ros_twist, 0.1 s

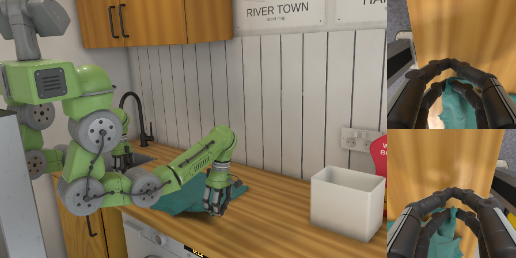R 448 -269 979, -11 9 -99, -99 0 11, 0, tips 18 -4 147, 18 6 148, -18 11 147, -18 -6 148. L 450 269 980, -11 -9 -99, 99 -1 -11, 0, tips 18 3 147, 18 -6 149, -18 -7 149, -18 6 146. Base. Camera -358 -984 1567, 69 68 -27, 69 -72 -8

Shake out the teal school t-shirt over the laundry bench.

right_twist: {linear: {x: 0.059, y: 0.000, z: 0.002}, angular: {x: 0.00, y: 0.00, z: 0.00}}
right_gripper: {position: 0.000}
right_thumb: {thumb_x: 0.000, thumb_y: 0.000, thumb_z: 0.000}
right_index: {index_x: 0.000, index_y: 0.000, index_z: 0.000}
right_middle: {middle_x: 0.000, middle_y: 0.000, middle_z: 0.000}
right_ring: {ring_x: 0.000, ring_y: 0.000, ring_z: 0.000}
left_twist: {linear: {x: 0.065, y: 0.001, z: 0.000}, angular: {x: 0.00, y: 0.00, z: 0.00}}
left_gripper: {position: 0.000}
left_thumb: {thumb_x: 0.000, thumb_y: 0.000, thumb_z: 0.000}
left_index: {index_x: 0.000, index_y: 0.000, index_z: 0.000}
left_middle: {middle_x: 0.000, middle_y: 0.000, middle_z: 0.000}
left_ring: {ring_x: 0.000, ring_y: 0.000, ring_z: 0.000}
cmd_vel: {linear: {x: -0.053, y: 0.000}, angular: {z: 0.00}}
